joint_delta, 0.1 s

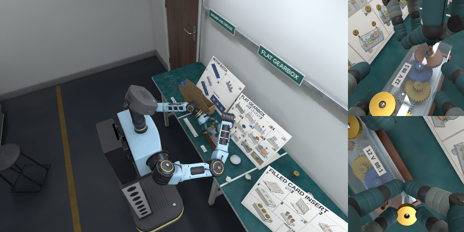R joints 66 15 -58 75 61 -97 79, 558 -50 100, 8 12 -99, 87 -50 1, 0, tips 19 -9 128, 19 5 126, -19 18 131, -19 -17 131. L joints 28 32 -37 103 68 -52 60, 535 23 88, 38 -76 -53, -90 -45 0, 75, tips 19 45 131, 19 -46 131, -19 -40 132, -19 39 132. Torso joints 662. Base. Camera -24 -658 1259, 24 60 -76, 91 -42 -4

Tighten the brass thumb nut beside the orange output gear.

R502501498499509499456500t500498501i500503501m500489496r500510496 L496501500505492503509499t500500500i500500500m500515499r500486499 B500500500
